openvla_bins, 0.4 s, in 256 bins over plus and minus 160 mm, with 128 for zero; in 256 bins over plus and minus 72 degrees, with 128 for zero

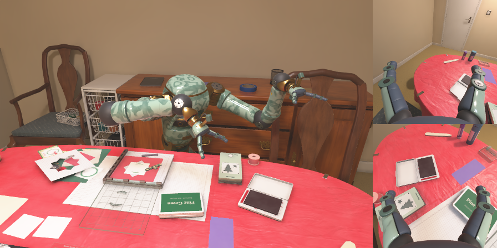R 87 75 778, 60 78 -18, -64 33 -69, 83, tips 0 -61 89, 0 60 90. L 407 -75 859, 26 51 -82, -97 11 -24, 83, tips 0 58 92, 0 -57 92. Camera 547, -1 -91 -42

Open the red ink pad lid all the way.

done
